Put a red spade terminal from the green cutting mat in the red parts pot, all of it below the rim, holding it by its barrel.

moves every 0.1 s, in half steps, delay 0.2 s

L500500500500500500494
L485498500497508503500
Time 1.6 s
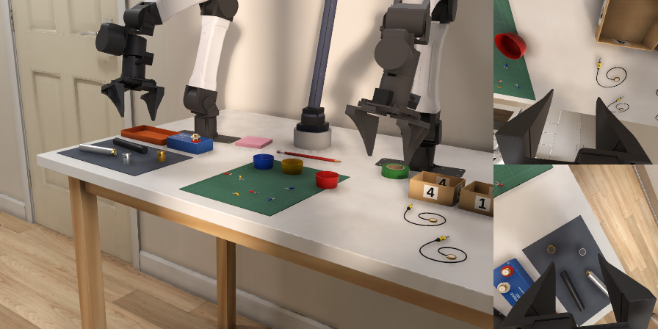C517 R433573597491591460418471452075 L567578521478594473574498432075

L461498502493518506488
L423498508489536513500
L380498515484552519489
L351500525483566523500
L336504529484572527489
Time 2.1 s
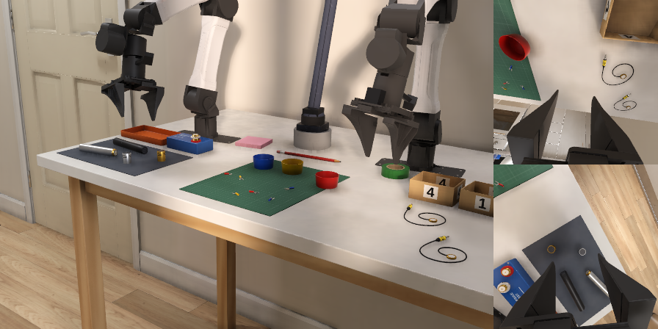C517 R433573597491591460418471452075 L559578523472592473565498424048

L333506534485574529500
L331506534487576530488
L332508536488578532500
L332514538490584534496
L338524543493588535500
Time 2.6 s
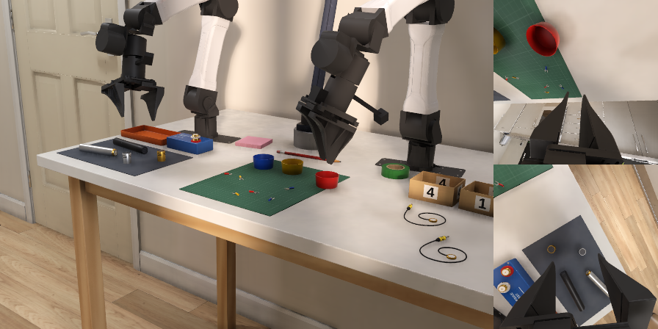C517 R433573597491591460418471452075 L531580531450586485527499404025

L344534545495594536500
L368544539498584533500
L400548528501566527500
L437544519502544516500
L463536510502522508500
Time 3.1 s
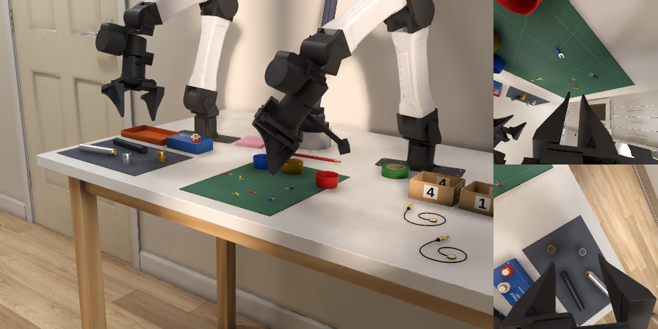C517 R433573597491591460418471452075 L506589538437577512480499402021

L481524505501508504500
L489514505501504502500
L493508504501502502500
hold
hold
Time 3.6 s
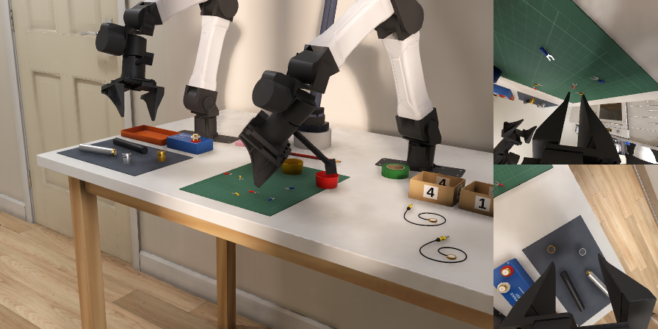C517 R433573597491591460418471452075 L502594539437575519471500404021

hold
L494502502499502502500
L474500503489502511500
L457500503478504520500
L458510507478504520500
L469514502483502515500
L483516498490500509500
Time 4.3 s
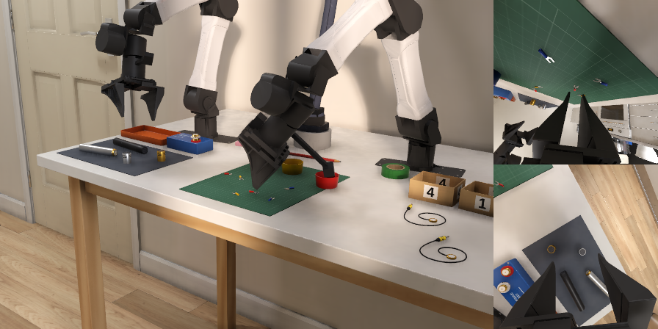C517 R433573597491591460418471452075 L500596542435574518469496405021

L493512498495500503500
L498510499
L499510498
hold
hold
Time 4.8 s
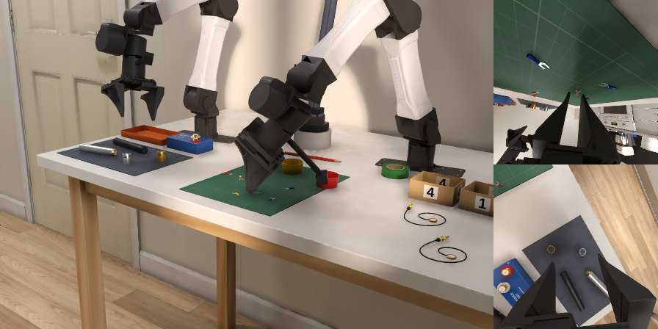C517 R433573597491591460418471452075 L498598543433572516468491406020

L501506498499498498497
L501504498499498498480
hold
hold
hold
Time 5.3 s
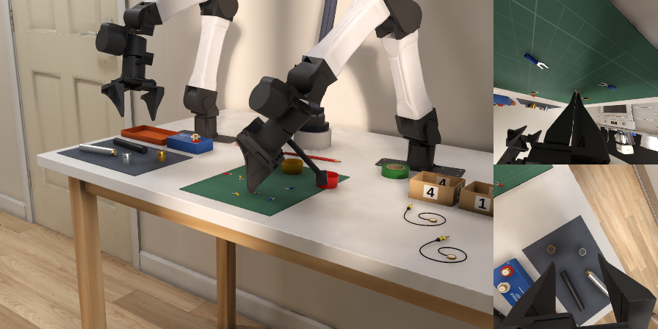C517 R433573597491591460418471452075 L498597542432572516468490406003

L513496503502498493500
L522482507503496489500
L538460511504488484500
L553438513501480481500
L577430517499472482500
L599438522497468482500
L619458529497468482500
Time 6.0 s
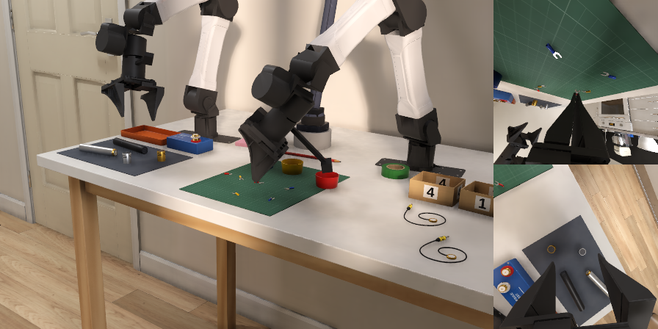C517 R433573597491591460418471452075 L502589544434574512473491404003

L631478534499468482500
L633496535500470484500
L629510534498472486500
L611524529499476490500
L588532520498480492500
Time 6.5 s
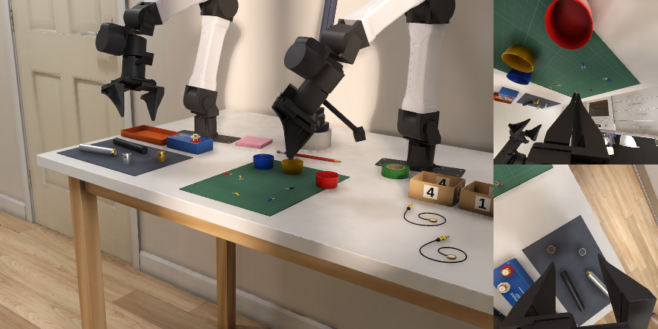C517 R433573597491591460418471452075 L524582550438579500488491401003

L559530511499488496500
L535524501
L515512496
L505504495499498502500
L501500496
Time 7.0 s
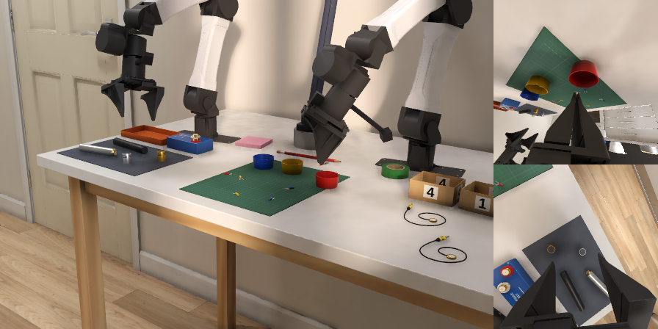C517 R433573597491591460418471452075 L537588554442581496495492400003

hold
hold
hold
L493512487495502505500
L490526478494504508500
L492538479
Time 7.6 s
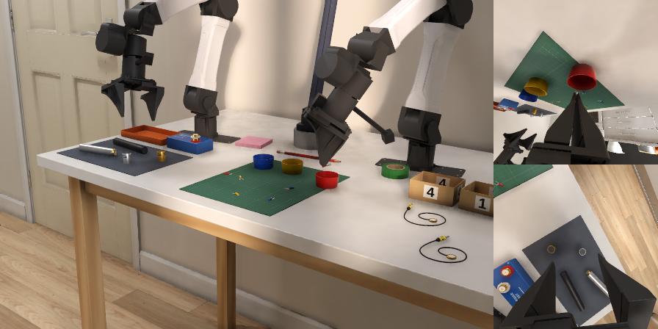C517 R433573597491591460418471452075 L537588553442581495496491400003

L492542486496504507500
L494534493497502505500
L496526499501502502500
L496514499
L496506499
